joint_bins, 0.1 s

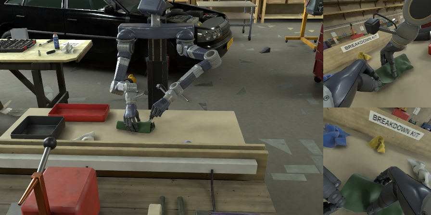R joints 11 40 -36 73 12 -67 44, 636 -77 843, 6 29 -96, 98 -21 -1, 69, tips 11 -7 124, 20 73 129, 4 80 125, -12 81 122, -28 82 109. L joints 30 86 -121 85 -8 -13 128, 582 3 878, 15 -47 -87, -87 35 -34, 0, tips 13 -40 125, 17 -49 125, 6 -45 63, -10 -43 56, -22 -42 51. Torso joints 560. Base. Camera 2276 159 1744, -90 -5 -43, -5 100 -1

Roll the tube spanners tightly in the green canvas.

128 128 128 128 128 128 128 188 128 128 128 128 129 128 128 128 128 128 128 128 128 128 128 128 128 128 128 128 128 128 0 128 128 128 128 128 128 128 128 128 128 128 128 128 128 128 128 128 128 128
